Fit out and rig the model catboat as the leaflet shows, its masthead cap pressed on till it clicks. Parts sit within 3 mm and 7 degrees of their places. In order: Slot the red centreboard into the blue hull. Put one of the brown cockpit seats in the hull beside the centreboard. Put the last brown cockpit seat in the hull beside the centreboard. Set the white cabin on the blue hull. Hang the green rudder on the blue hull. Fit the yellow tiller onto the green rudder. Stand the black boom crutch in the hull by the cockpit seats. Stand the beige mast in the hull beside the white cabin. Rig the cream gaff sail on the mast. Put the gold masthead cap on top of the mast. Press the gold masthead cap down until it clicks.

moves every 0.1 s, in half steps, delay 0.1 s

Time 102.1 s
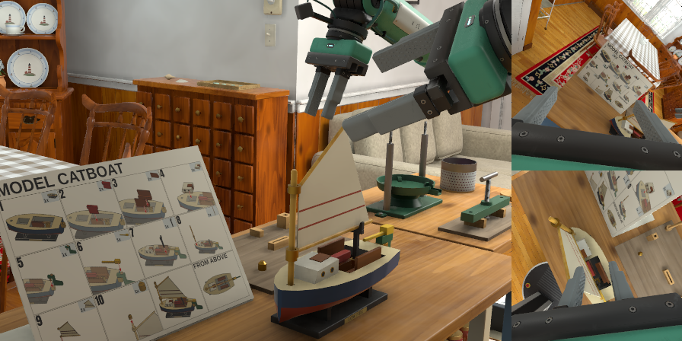C513 R524552562468593480450501587039e610531629 L525522420426543551533457584110e595562331

R473582568498532504500
R477586566498524502500
R479588562500514502500
R478590558500506502500
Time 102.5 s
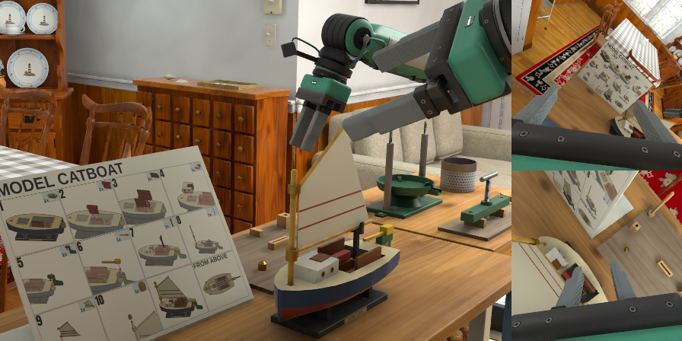C513 R519567575464592485465501594039e616536631 L525522420426543551533457584110e595562331

R480592554e518520503
R482594552
R481596548
R481598542
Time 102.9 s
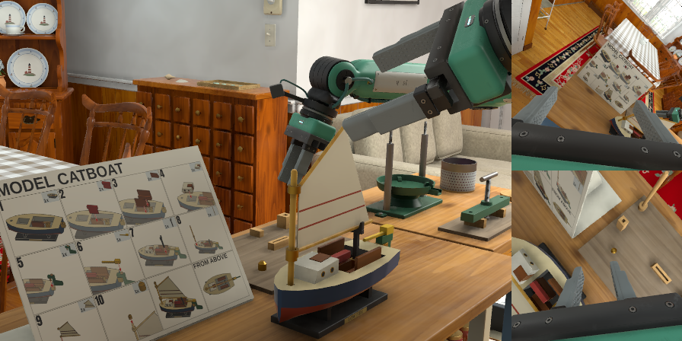C513 R515588586463592486466501594039e620540632 L525522420426543551533457584110e595562331

R481598536
R480594524
R481586513
R484568505
